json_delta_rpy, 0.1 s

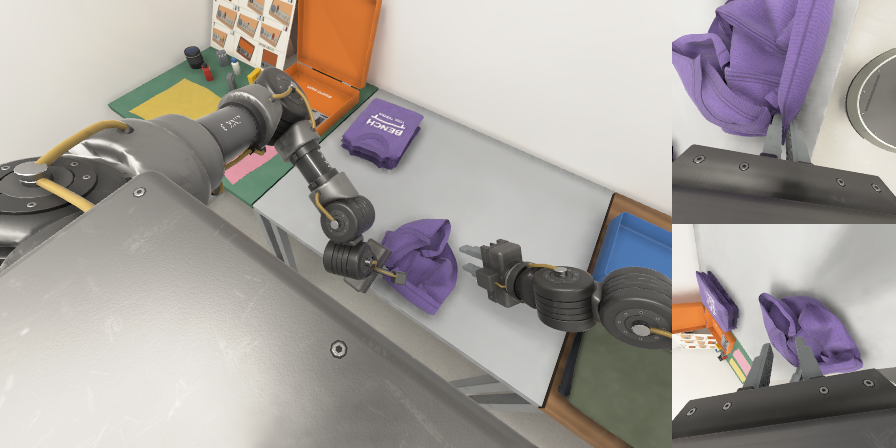R 485 -32 136, 36 58 -73, -40 -62 -68, 32. L 396 117 27, 44 -20 -88, -89 1 -45, 8. Base. Camera 105 40 717, 42 31 -86, 59 -81 0

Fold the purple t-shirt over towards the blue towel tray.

{"right": {"position": {"x": 8.2, "y": 3.2, "z": -3.6}, "rotation": {"roll": 1.6, "pitch": -0.4, "yaw": 3.1}}, "left": {"grip": 0.00}}
